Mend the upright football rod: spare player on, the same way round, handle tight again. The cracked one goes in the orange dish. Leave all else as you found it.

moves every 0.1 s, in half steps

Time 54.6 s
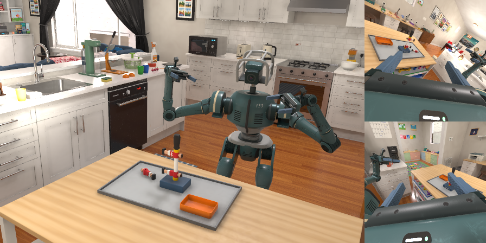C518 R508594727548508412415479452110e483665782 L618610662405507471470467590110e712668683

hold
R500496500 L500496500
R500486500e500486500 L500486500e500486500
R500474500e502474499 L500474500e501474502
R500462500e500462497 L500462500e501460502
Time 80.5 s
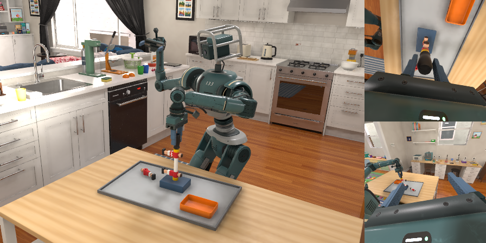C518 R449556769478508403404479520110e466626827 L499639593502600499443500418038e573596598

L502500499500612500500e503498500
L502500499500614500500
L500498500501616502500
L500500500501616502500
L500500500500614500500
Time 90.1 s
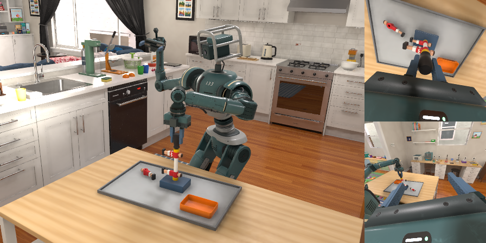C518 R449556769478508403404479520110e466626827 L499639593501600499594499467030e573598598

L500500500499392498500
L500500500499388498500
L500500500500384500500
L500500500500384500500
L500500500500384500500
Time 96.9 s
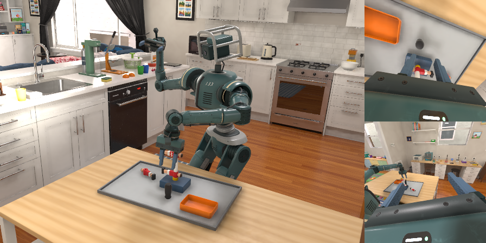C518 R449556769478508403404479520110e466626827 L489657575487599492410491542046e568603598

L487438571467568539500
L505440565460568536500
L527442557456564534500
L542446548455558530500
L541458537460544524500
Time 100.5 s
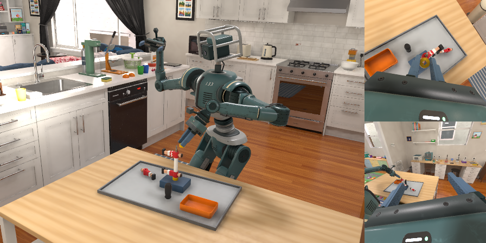C518 R449556769478508403404479520110e466626827 L505643594440577481471501596025e612606606

Re500500500 L566592502500528500500e572514544
L561598493500530500500
L555596480501530502500
L551600465500528500500
L546594454499528498500
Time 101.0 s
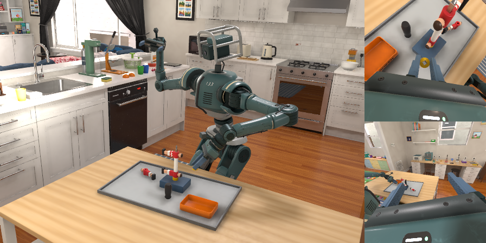C518 R449556769478508403404479520110e466626827 L520669590436577498496500600025e625607614

L539588452499526498500
L531578458498522501500
L520566473498514501500
L509552486497508500500
L502544496
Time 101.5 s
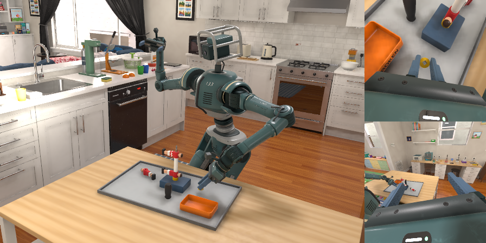C518 R449556769478508403404479520110e466626827 L526686582437577506510500599025e620608610

L500538500
L500522500
hold
L500502500502500499500
hold
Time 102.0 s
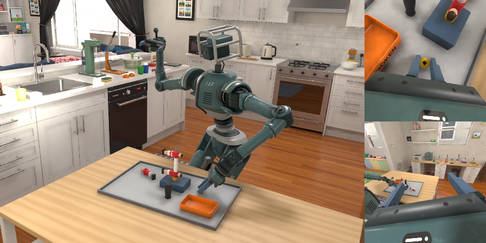C518 R449556769478508403404479520110e466626827 L526691582437577507511500599025e617608609

hold
L500502500500500500510
L500502500500500500507
hold
hold
L498496501
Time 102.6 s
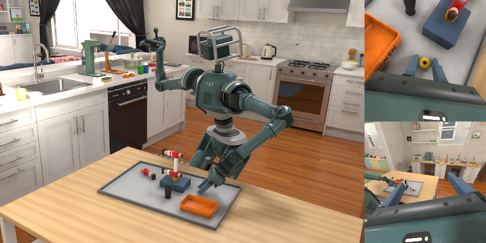C518 R449556769478508403404479520110e466626827 L526691582437577507511500599035e617608609

L498480501
L498458501
L494442505500504500500
L486432508500506500514
L468422513500510500500
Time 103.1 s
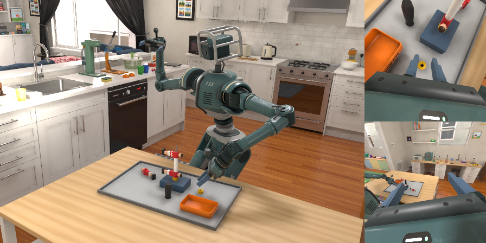C518 R449556769478508403404479520110e466626827 L524680583437577508513500599032e621608611

L455418520500514500500
L443414527500518500500
L438414527502520499500
L438416527502520499500
L438416527501520502500
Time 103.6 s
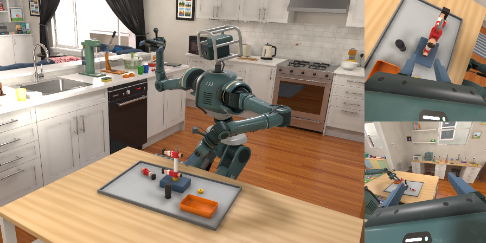C518 R449556769478508403404479520110e466626827 L512660588439578517526500596046e614607607

L443418527501520502500
L444422525500518500500
Re501500502 L455438520500514500500e454482481
L471460514500510500500
L485478506
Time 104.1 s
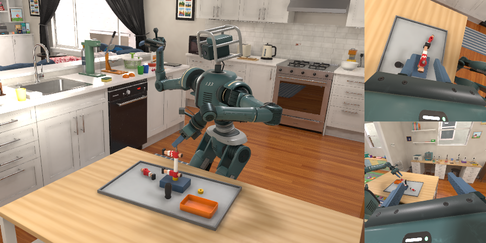C518 R449556769478508403404479520110e466626827 L498640594443578526541500591046e602603602

L494494502500502500500
hold
hold
L502520499
L503540498
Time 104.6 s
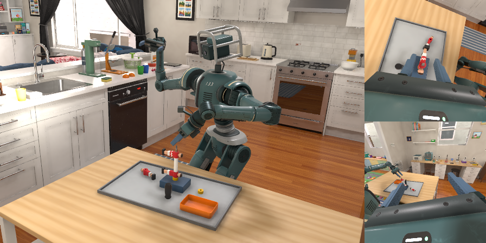C518 R449556769478508403404479520110e466626827 L497640595443578527542500591046e601603601

L500558497
L499562498
L500554500
L500538500
L500520500
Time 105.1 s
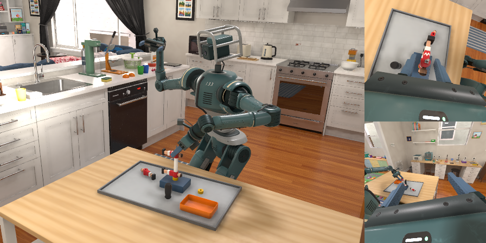C518 R449556769478508403404479520110e466626827 L497654594443578527542500591046e601605601

hold
hold
L500500500500500500473
hold
hold
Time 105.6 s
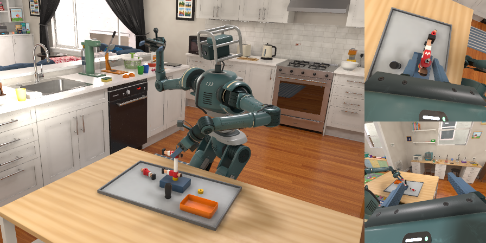C518 R449556769478508403404479520110e466626827 L497655594443578527542500591034e601605601

hold
hold
hold
hold
hold
L502478499
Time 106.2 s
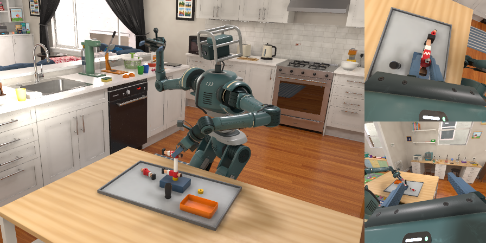C518 R449556769478508403404479520110e466626827 L497655595443578527542500591022e601605601

L502454499
L500436500
L502430499
L506434491500498500500
L515450479500496500500
